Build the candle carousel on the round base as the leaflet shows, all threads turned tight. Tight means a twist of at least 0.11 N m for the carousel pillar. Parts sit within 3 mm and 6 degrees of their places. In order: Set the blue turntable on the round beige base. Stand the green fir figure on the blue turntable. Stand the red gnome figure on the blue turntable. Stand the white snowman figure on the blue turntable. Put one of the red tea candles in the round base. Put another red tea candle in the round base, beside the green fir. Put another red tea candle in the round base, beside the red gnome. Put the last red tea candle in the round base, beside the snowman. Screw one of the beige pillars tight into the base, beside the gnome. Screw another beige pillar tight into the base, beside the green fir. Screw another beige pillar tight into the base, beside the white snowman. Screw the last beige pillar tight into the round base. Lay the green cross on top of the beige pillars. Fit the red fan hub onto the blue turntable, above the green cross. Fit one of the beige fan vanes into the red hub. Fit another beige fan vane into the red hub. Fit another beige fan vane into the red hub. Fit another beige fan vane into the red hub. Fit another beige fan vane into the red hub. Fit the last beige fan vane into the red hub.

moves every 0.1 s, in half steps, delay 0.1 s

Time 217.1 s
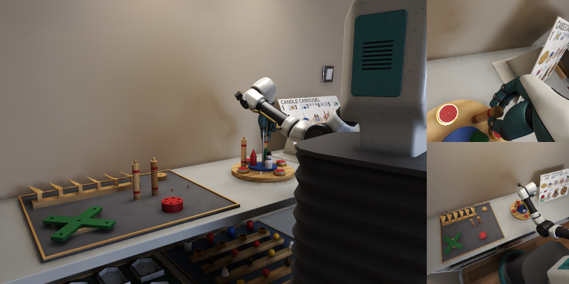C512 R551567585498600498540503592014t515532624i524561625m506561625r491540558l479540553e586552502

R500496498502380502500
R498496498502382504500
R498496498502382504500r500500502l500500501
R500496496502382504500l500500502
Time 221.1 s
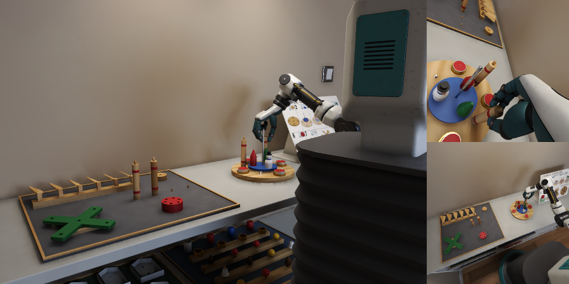C512 R552567585499600499401499490014t516532625i524561626m506561625r490541565l479539559e614544527

R502496494498616498500t500509497i499497498m500497499r500500497l500500497
R500494496498618498500i499495498m500496498l501500497
R498496496498618498500m500495498r500500497
R498496498500618498500r500500497l501501498
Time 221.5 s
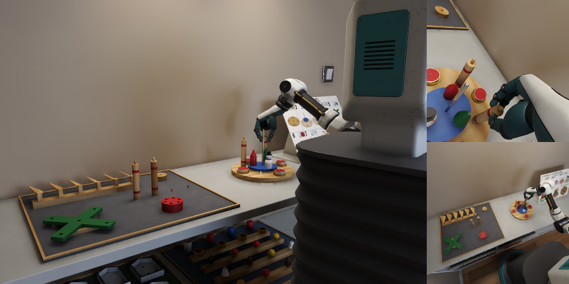C512 R552567585499600498410500543013t514534624i524562626m506562625r490541564l479539557e615553516

R498494496500618496500t502507498l500500498
R498494496498616496500r500500497l500500498
R498494498498618496500l500500498
R498496498498620494500r500501497l500501498
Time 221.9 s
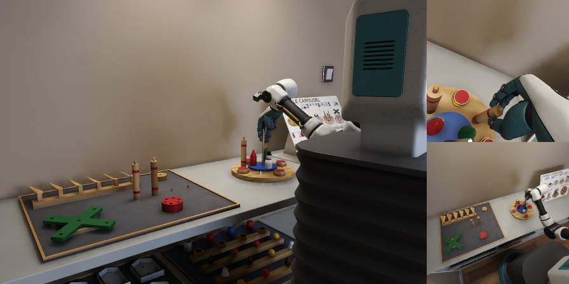C512 R552567585497600498479502598013t515533624i524561625m506561625r490541560l479539554e597556504

R498494498498622494500
R498494496498594496500t500505498i499497499m500498499r500500499
R500494498500510498500t500501500i500499500m500499500r500499501l500499501
R502494496502430500500t500499500i500502500m500502500
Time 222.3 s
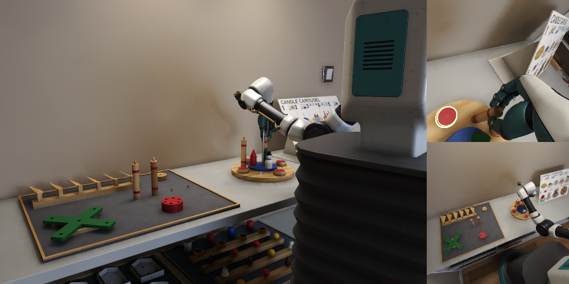C512 R551567585498600498553503585013t515533624i524561625m506561625r490541558l479540552e582549504

R504494496502386502500t501497500i500503500m500503500
R502496496502378504500
R500496498502380504500t500499500m500501500
R498498498504380504500
